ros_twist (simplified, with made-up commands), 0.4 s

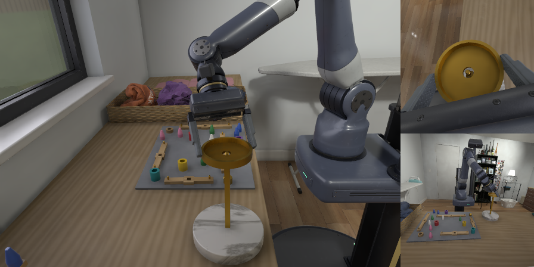R 413 277 246, -19 68 -71, 97 26 0, 104. Camera 422 775 524, 8 -89 -44, -100 -6 -5

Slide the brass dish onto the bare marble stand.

twist: {linear: {x: -0.001, y: 0.001, z: -0.098}, angular: {x: 0.00, y: 0.00, z: 0.00}}
gripper: {position: 0.094}
